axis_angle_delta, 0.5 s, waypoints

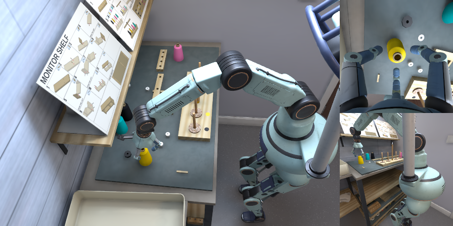R 607 141 977, 17 -6 -98, -34 -94 0, 70, tips 0 -43 146, 37 22 146, -37 22 147. Base. Camera 374 771 2053, 10 -61 -79, -100 -6 -8

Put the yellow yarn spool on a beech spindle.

position: 0.4 -0.2 -2.7; rotation: 0.42 0.83 -0.36 0.9; gripper: 7.0; thumb: 0.0 -0.1 0.0; index: 0.0 0.0 0.0; middle: 0.0 0.0 0.0
base: 0.0 0.0 0.0
